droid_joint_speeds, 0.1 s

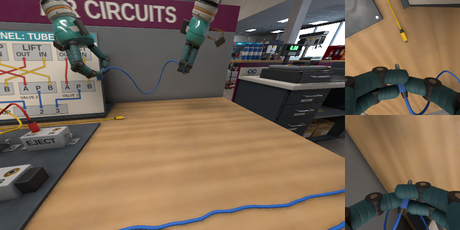R joints 106 42 -84 71 -82 61 60, 635 -37 1023, 33 27 -90, -94 17 -29, 0, tips 0 -9 129, 12 0 128, -12 12 131. L joints 91 62 -69 72 -68 81 12, 574 222 1010, 3 -36 -93, 96 -27 13, 0, tips 0 11 130, 12 -2 127, -12 -10 132. Torso joints 474. Base. Head 0 26. Camera 200 0 1058, 90 0 -43, 0 -100 0

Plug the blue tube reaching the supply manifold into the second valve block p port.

[0.23, -0.26, -0.11, 0.22, -0.53, -0.37, 1.48, 1.00, 0.000, 0.020, -0.010, 0.000, -0.010, -0.010, 0.000, -0.020, -0.010, -0.16, 0.14, 0.31, -0.49, 0.49, 0.22, -0.68, 1.00, 0.000, 0.000, 0.000, 0.000, 0.000, 0.000, 0.000, 0.000, 0.000, 0.000, 0.000, 0.000, 0.00, 0.00, 0.00]
